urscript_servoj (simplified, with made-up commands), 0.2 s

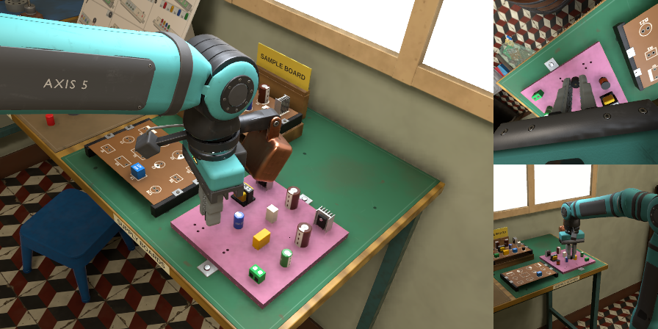R joints 4 -9 118 0 70 14, 546 -33 56, 0 0 -100, 31 95 0, 14. Camera 219 -410 561, 56 53 -63, 73 -68 7
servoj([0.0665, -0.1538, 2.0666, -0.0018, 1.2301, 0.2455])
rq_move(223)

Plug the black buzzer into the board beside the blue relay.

servoj([-0.0218, -0.1607, 2.0712, 0.0002, 1.2339, 0.7344])
rq_move(255)
